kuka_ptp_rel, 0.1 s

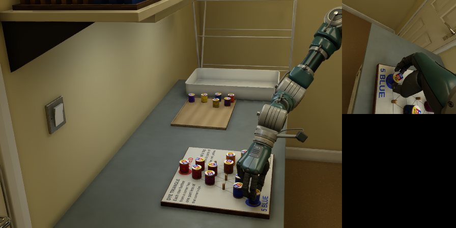R joints 45 10 -34 62 17 -61 20, 722 -67 55, 5 0 -100, 99 11 5, 29, tips 15 25 124, 24 69 126, 6 69 126, -10 43 56, -22 42 51. Torso joints 791. Base. Camera 1589 512 708, -64 -68 -37, -72 69 -4

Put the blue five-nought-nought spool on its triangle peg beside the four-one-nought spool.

PTP_REL {A1 -0.54, A2 1.33, A3 0.80, A4 3.85, A5 -0.41, A6 -3.27, A7 1.48}
GRIP(37.7)
SET_thumb({thumb_x -0.1, thumb_y -3.3, thumb_z 0.0})
SET_index({index_x 0.0, index_y 3.6, index_z 0.0})
SET_middle({middle_x 0.0, middle_y 3.9, middle_z 0.0})
SET_ring({ring_x 0.1, ring_y -2.3, ring_z 3.2})
SET_little({little_x -0.6, little_y -1.1, little_z 1.2})
